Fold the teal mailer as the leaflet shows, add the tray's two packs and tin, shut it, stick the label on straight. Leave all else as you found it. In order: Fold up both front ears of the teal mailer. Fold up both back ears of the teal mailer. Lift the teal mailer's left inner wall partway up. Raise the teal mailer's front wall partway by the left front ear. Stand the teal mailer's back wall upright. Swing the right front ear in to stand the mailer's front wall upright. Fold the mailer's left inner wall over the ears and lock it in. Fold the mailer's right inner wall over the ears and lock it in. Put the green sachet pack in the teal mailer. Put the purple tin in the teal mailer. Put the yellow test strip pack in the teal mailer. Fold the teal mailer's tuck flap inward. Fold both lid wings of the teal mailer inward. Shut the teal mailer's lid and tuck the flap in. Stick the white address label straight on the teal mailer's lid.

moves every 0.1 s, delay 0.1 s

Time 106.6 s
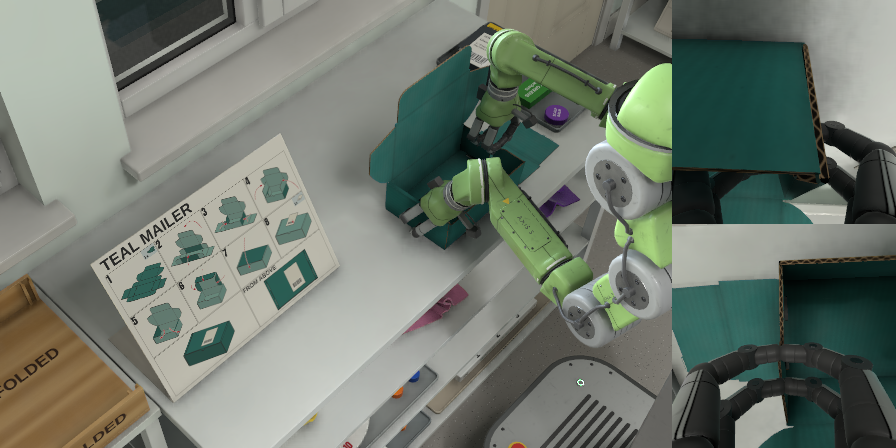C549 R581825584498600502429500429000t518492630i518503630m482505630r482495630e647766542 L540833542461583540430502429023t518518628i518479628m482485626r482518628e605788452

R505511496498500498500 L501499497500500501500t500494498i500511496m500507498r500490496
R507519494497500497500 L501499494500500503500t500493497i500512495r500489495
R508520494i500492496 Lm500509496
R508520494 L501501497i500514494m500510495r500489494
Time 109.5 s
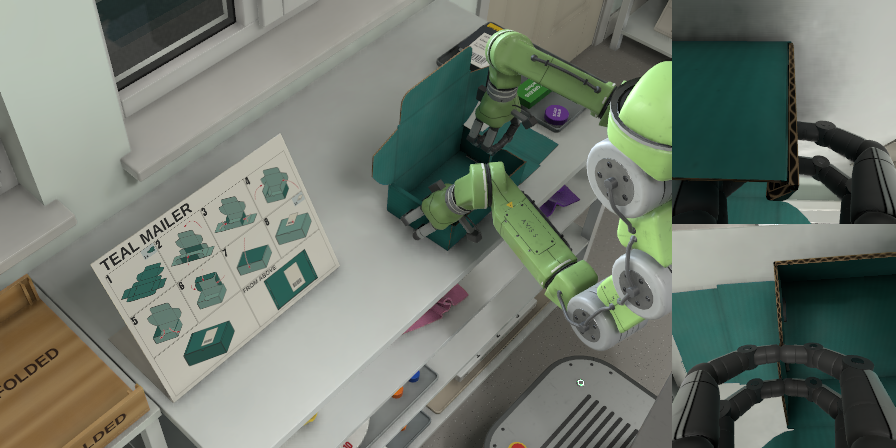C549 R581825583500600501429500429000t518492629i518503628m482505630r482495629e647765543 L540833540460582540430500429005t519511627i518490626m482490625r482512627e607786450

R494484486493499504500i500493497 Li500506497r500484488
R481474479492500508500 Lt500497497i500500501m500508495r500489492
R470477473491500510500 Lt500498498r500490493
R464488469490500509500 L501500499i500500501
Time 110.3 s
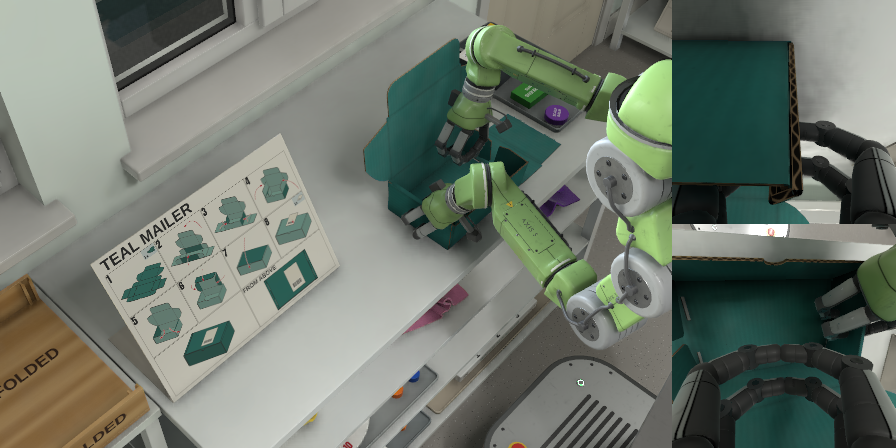C549 R555816561479595477433469433000t518492630i518503630m482506631r482494631e638760543 L540834541459582541429500429006t519511626i518489627m482490625r482512627e607786450

R461501470493500507500m500497498 Lt500495497i500505497m500511494r500486491
R464503472494500507500 Lt500494497i500508496m500514493r500484490
R470509475 Lm500514492
R478512479t500501499r500503498
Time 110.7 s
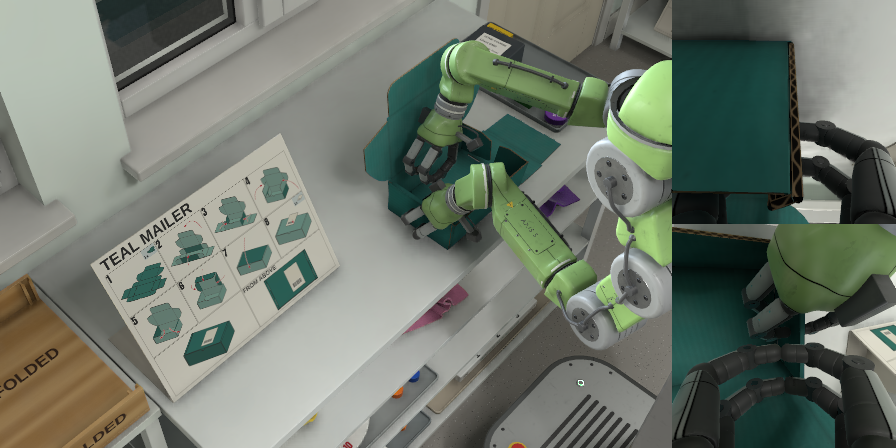C549 R539817549472591469436459435000t518491630i518504630m482506631r482494631e629759542 L540834541459581541430500429005t519511626i518490627m482490624r482512626e607786450

R486514485
R492515491
R498514496m500497498
R501515499t500503499i500496498m500495496r500505498 Lr500483489
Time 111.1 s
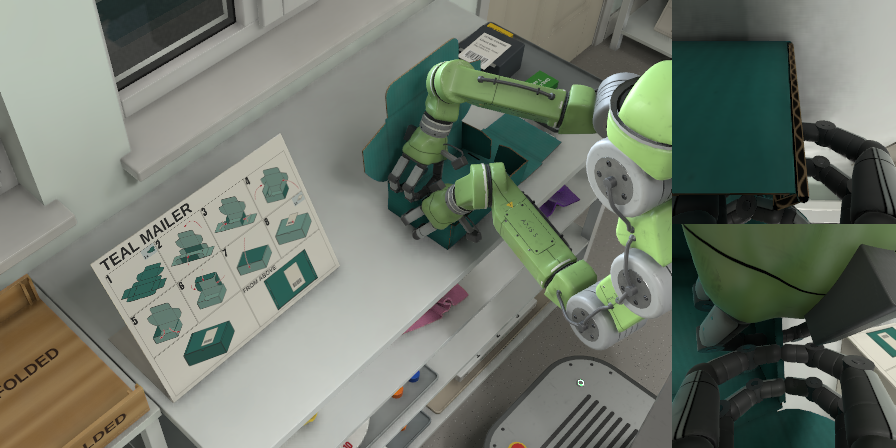C549 R535822544471591470436458435000t518492629i518504630m482506631r482494628e626760541 L540834541459581541430500429005t519511626i518490627m482490624r482513626e606786450

R501518500499500500500t500504499i500493496m500491495r500508497
R501520500i500492497r500507499
R501522500t500502502i500494499m500492498r500505501
R502524500i500493499
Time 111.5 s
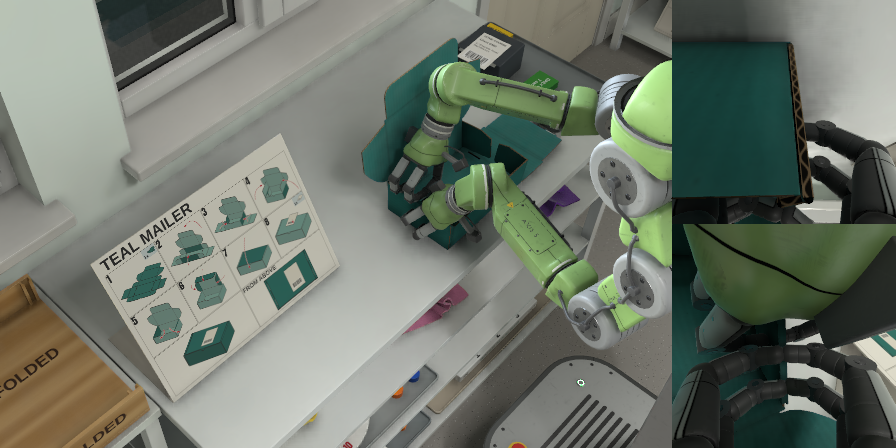C549 R535823545469590469437457436000t519494627i518506628m482507630r482495627e626761541 L540834541459581541430500429006t519511626i518490628m482491625r482513627e606786451

R502524500
R502524500m500492498r500504501 Lr500482488
Rm500491498r500506500
hold
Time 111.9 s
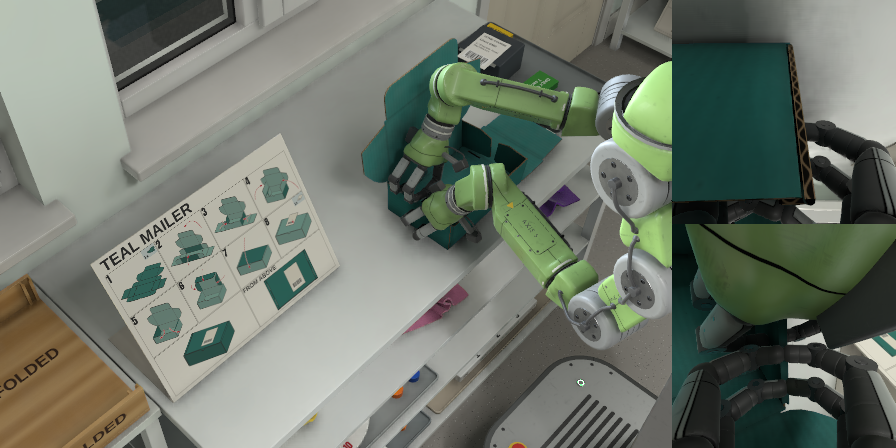C549 R535823545469590469437456436000t519494627i518506628m482508629r482496627e626761541 L540834541459581541430500429006t519511626i518490628m482491625r482513627e606786451

Rt500502501i500491498m500490497
Rt500503501m500489497r500507499 Lt500496498i500505497m500509494r500488493
Ri500490498m500488496r500508499 Lt500499500i500501500m500502499r500497499
L502503501t500501500i500499500m500499500r500500501
L502502501t500501500i500498500m500498500r500501500
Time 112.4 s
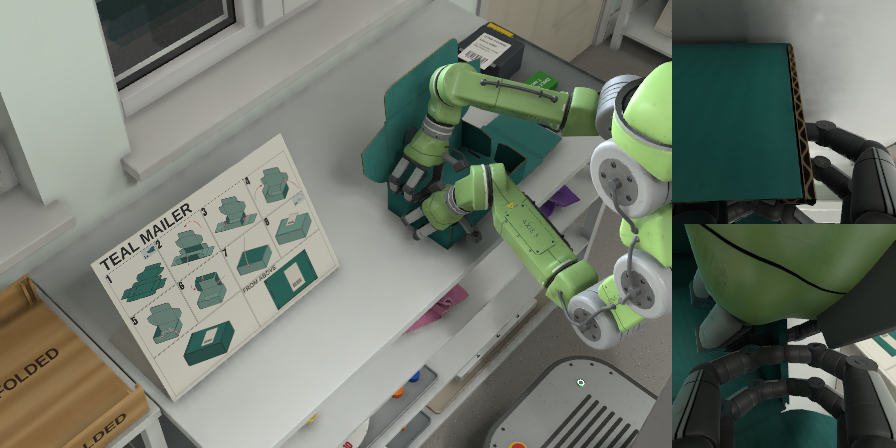C549 R534823545469590469437456436000t519494627i518506628m482508630r482496628e626761541 L541834541459581541430500429006t519512627i518490628m482492625r482514627e606786450

L501501502t500502499i500497500m500497500r500501499
Lt500502499i500497500m500497500r500501499
Lt500506501i500492501m500492502r500505500
Lt500510504i500490502m500489504r500509501
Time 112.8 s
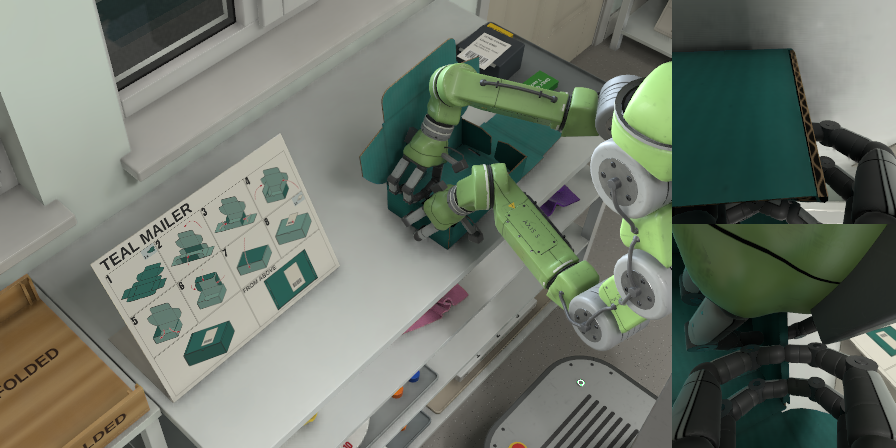C549 R534823544469590469437456436000t519495627i518506629m482508630r482497628e626761541 L541834541459582541429500429014t519516627i518487628m482488625r482518628e607786450

R503521501 L498501502t500509503i500491502m500490504r500510502
R503512501 Lt500504502m500493503r500505502
R504501502 Li500497501r500500501
R508491505t500503499i500490496r500508497 Lm500498501
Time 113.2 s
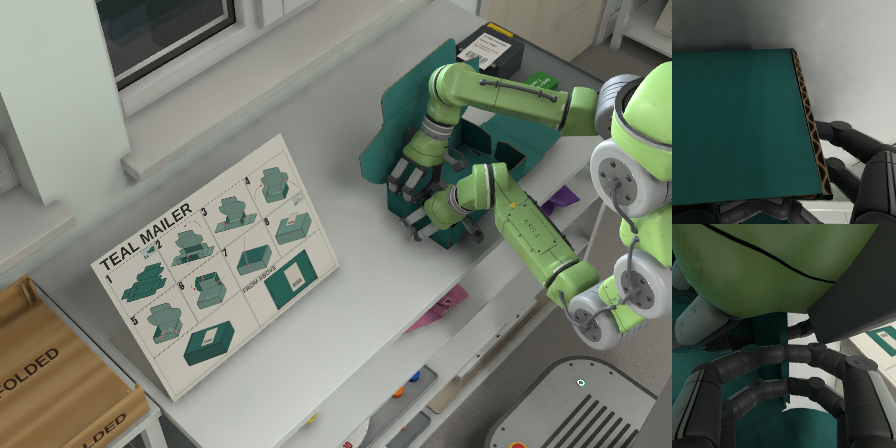C549 R535822545470590469436457436000t519494629i518505630m482508631r482496629e627761541 L541834541459582541429500429032t519525631i518477630m482477630r482527630e606786450

R515482510r500508496
R527477519501500500500t500502499i500496497m500493496r500504498 Lr500499500
R537481527502500499500t500499500i500502499m500500498r500498499
R540488532503500497500t500494500i500509500m500507499r500491500
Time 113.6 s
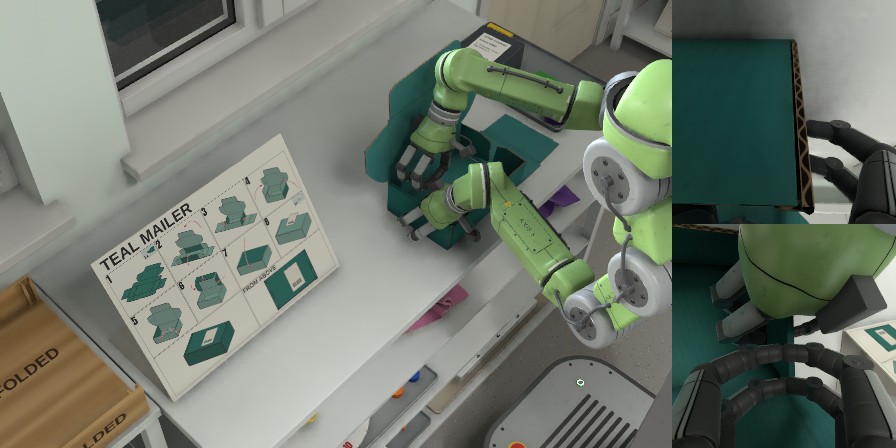C549 R542815551471591470436458436000t519493630i518505631m482507632r482495630e634760542 L540834541460582541429500429033t519525631i518476630m482476630r482525630e607786450

R540494535504500495500t500497500i500505500m500503499r500495500 L501498500t500502500i500498500m500498500r500501500
R539498535504499495500t500493501i500508501m500507500r500492501 L500489500
R539499534504499495500t500497500i500503500m500503500r500497500 L500479500498500497500i500498500m500498500
R539498534504500495500t500493500i500508500m500508500r500492500 L501470499493500493500
